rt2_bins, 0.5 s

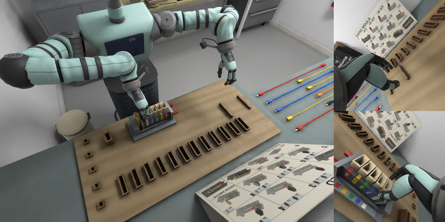R 479 -56 107, 0 0 -100, 100 0 0, 19, tips 12 18 104, 12 61 105, 6 38 52. L 509 300 166, -1 0 -100, -100 0 1, 35, tips 12 -16 104, 18 -63 106, 4 -64 106. Camera 864 -145 646, -53 26 -81, 45 89 -1

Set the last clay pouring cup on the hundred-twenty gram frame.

0 128 128 130 128 128 128 188 127 116 130 127 138 130 128 128 128 128 128 128 128 128 128 142 128 128 128 128 128 128 128 128 128
